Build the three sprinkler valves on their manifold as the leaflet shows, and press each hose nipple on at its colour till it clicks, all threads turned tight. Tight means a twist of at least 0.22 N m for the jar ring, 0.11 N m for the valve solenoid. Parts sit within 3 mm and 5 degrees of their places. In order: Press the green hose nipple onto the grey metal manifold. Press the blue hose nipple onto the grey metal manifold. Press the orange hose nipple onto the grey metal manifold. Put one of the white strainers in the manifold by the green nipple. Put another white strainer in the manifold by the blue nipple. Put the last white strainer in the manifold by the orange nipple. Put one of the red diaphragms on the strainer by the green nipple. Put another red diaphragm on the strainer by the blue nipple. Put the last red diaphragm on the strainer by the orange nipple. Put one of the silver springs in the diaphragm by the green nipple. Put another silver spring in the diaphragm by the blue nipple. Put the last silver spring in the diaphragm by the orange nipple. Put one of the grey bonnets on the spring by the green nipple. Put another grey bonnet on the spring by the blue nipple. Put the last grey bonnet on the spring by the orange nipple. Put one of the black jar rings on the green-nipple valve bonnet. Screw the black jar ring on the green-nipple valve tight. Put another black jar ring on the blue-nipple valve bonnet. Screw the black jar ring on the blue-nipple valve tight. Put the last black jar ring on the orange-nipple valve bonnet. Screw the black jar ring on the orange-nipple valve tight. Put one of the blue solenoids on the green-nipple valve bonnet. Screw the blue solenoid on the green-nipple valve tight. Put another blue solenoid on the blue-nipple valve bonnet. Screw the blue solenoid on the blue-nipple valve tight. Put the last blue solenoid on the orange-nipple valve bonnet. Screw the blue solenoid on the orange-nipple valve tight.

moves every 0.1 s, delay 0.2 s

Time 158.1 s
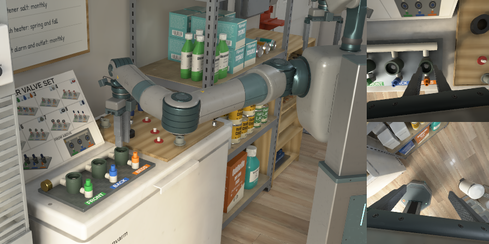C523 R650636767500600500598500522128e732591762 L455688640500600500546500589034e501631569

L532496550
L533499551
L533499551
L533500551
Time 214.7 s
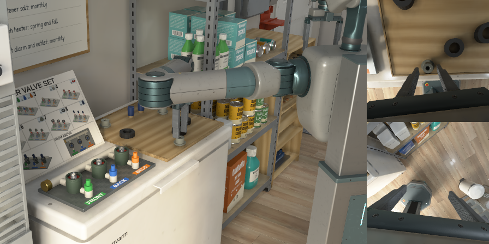C523 R650636767500600500598500522128e732591762 L504702679500600500546500589054e483625597

hold
hold
hold
L501499500500500500474
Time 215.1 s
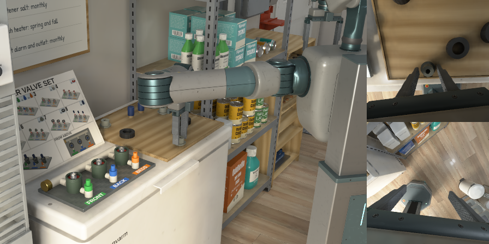C523 R650636767500600500598500522128e732591762 L504706679500600500546500589054e483625597

hold
hold
hold
hold
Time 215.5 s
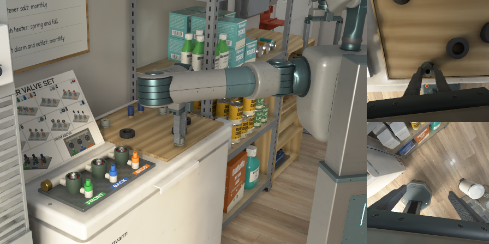C523 R650636767500600500598500522128e732591762 L504706679500600500546500589032e483625597

hold
L501487499e500503498
L500473498e502504496
L497458495
L492451488
L481457476
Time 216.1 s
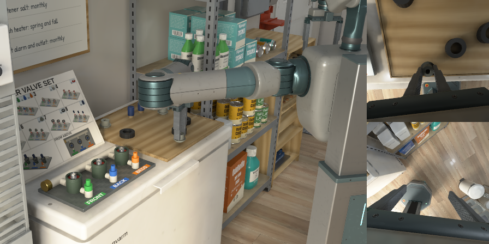C523 R650636767500600500598500522128e732591762 L503698678500600500546500589032e484626595

L471468464e521502464
L464483455e527504458
L462492452e529504458
L460497451e529502462
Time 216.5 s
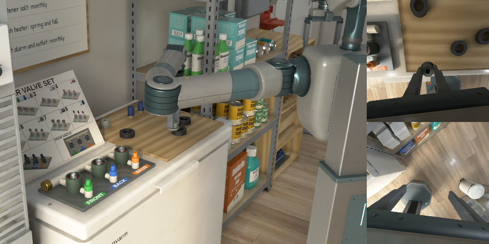C523 R650636767500600500598500522128e732591762 L495686670500600500546500589032e489626587

L460499451e528501467
L460499451e525500472
L460499451e523501476
L460499451e520501480
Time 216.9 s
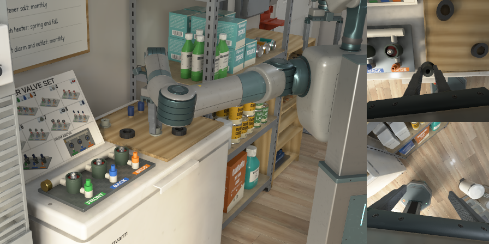C523 R650636767500600500598500522128e732591762 L478685650501600500546499589032e501628569

L460499451e517501484
L460499451e514499487
L460499451e510499491
L460499452e507498494
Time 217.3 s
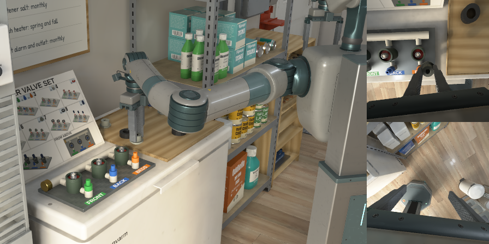C523 R650636767500600500598500522128e732591762 L462685633501600500546499589032e508628562

L459498452e504499497
L459498452e500499500
L459499452
L460499452
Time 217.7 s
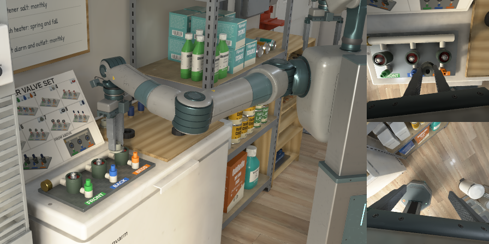C523 R650636767500600500598500522128e732591762 L446685616501600501546499589032e510628560

L460499452
L461498454
L463498456
L470498465
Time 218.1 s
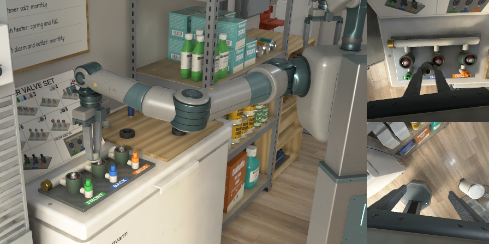C523 R650636767500600500598500522128e732591762 L431685598501600501546499589032e508626563

L478499475
L488499487
hold
hold
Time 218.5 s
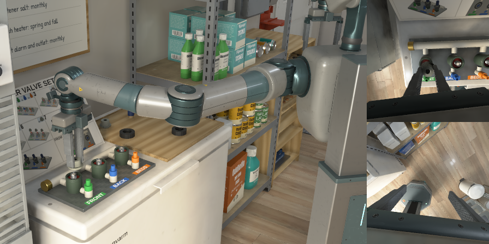C523 R650636767500600500598500522128e732591762 L422685588501600500546500589032e504625567

hold
hold
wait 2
L500499500
hold
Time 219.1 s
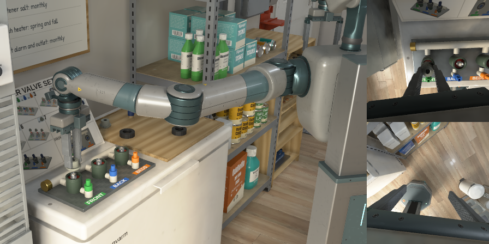C523 R650636767500600500598500522128e732591762 L421685588500600500546500589032e504625567

hold
hold
L501507499
L501514499
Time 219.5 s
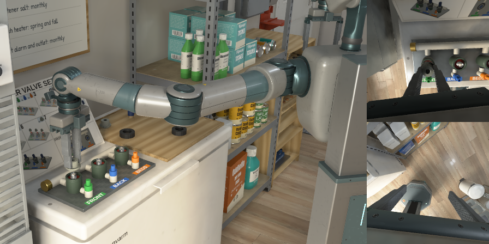C523 R650636767500600500598500522128e732591762 L421685588500600500546500589032e503625567

L501516499
L502513499
L502510500
L502509500
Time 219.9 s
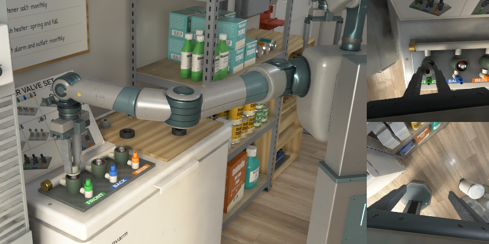C523 R650636767500600500598500522128e732591762 L421690588500600500546500589032e503627567

L501506499
hold
L501500499
hold
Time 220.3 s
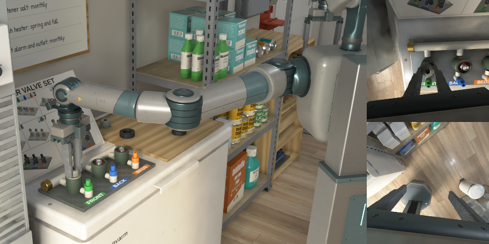C523 R650636767500600500598500522128e732591762 L421693588500600500546500589032e503628567

hold
L501500499500500500512
hold
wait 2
L501491500e500502501
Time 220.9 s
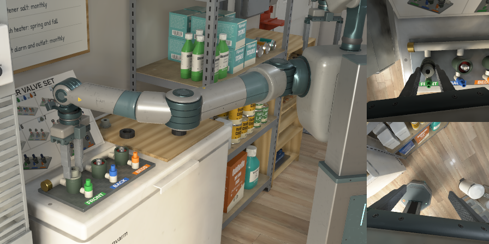C523 R650636767500600500598500522128e732591762 L421694588500600500546500589044e503628567

L501480500
L502471509500500500510
L503468525500499500500
L505474543
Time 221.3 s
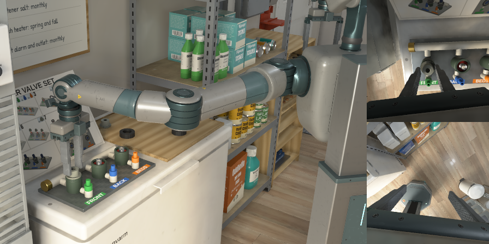C523 R650636767500600500598500522128e732591762 L421690589500600500546500589047e503628567

L506485555500499500500
L506494561
L506498564501499500500
L506499564501499500500
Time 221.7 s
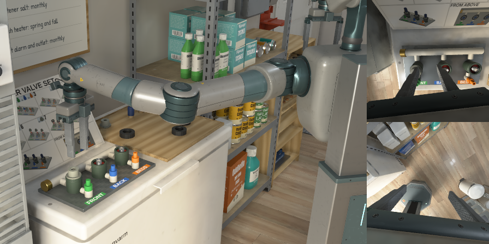C523 R650636767500600500598500522128e732591762 L423682607500600499545501589054e500624571

L507499564501498500500e479504525
L507499564
L507498564
L507498564500499500500
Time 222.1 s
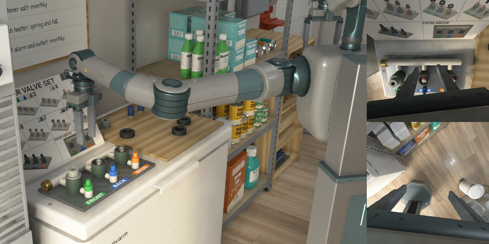C523 R650636767500600500598500522128e732590762 L426682631500600500543500590054e493625580

L506498564
L506499565501499500500
L506499564501499500500e479504540
L507499564501498500500
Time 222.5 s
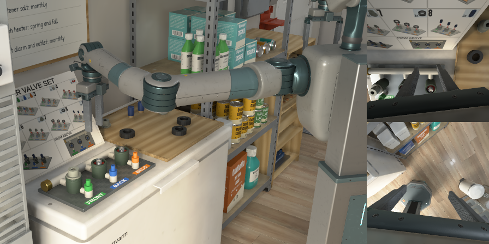C523 R650636767500600500598500522128e732590762 L428682655500600500542501591054e486624593

L507498564
L506498564500499500500
L506498564500499500500
L503499564
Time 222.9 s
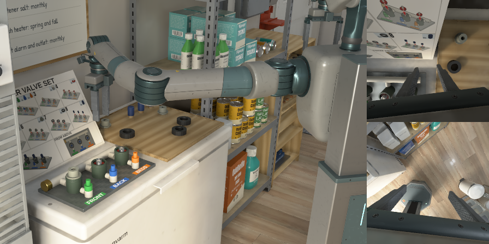C523 R650636767500600500598500522128e732591762 L431682676500600500540500592054e480625604

L499499563501499501500
L494503560501498501500
L489511555
L488518542
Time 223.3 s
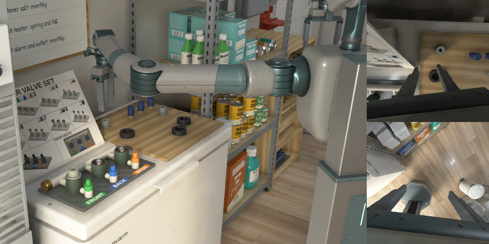C523 R650636767500600500598500522128e732591762 L431682702500600500539500592054e475626630

L491522524
L496518509
L500510501
hold
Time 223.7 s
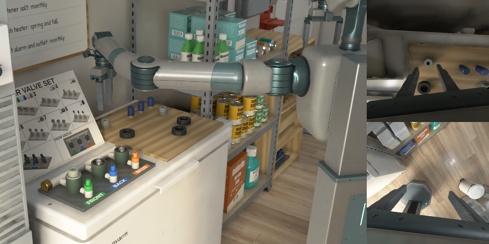C523 R650636768500600500598500522128e732591762 L428689714500600500538500593054e474627642

L501499499
L501499500500500500500
hold
hold
